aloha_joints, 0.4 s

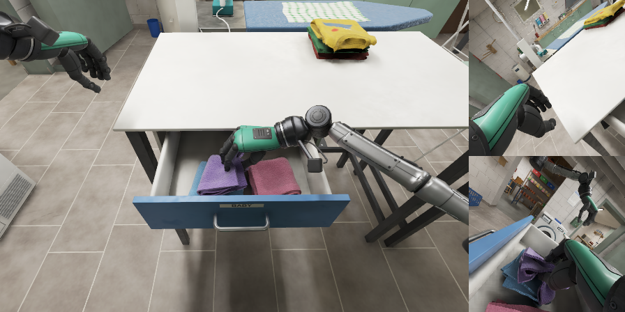R joints 52 37 -57 91 111 -54 -67, 474 5 850, -1 45 -89, -1 89 45, 7, tips 16 33 125, 20 56 126, 5 55 125, -12 50 120, -27 50 109. L joints 85 74 -71 104 74 -50 24, 589 298 1014, 19 -11 -97, -96 20 -21, 22, tips 15 -28 125, 21 -65 125, 4 -66 125, -13 -66 122, -27 -69 109. Torso joints 236. Base. Head 0 42. Camera 140 0 1284, 65 0 -76, 0 -100 0
[1.485, 1.283, -1.243, 1.821, 1.294, -0.866, 0.411, 0.23, 0.015, -0.028, 0.125, 0.021, -0.065, 0.125, 0.004, -0.066, 0.125, -0.013, -0.066, 0.122, -0.027, -0.069, 0.109, 0.900, 0.651, -0.990, 1.583, 1.931, -0.946, -1.171, 0.07, 0.016, 0.033, 0.125, 0.020, 0.056, 0.126, 0.005, 0.055, 0.125, -0.012, 0.050, 0.120, -0.027, 0.050, 0.109, 0.236, 0.000, 0.000, 0.000, -0.002, 0.734]

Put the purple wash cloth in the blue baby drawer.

[1.485, 1.283, -1.243, 1.821, 1.294, -0.866, 0.411, 0.23, 0.015, -0.028, 0.125, 0.021, -0.065, 0.125, 0.004, -0.066, 0.125, -0.013, -0.066, 0.122, -0.027, -0.068, 0.109, 0.892, 0.635, -0.995, 1.564, 1.924, -0.940, -1.184, 0.00, 0.020, 0.075, 0.103, 0.020, 0.033, 0.115, 0.005, 0.044, 0.120, -0.011, 0.049, 0.120, -0.027, 0.050, 0.109, 0.236, 0.000, 0.000, 0.000, -0.003, 0.734]
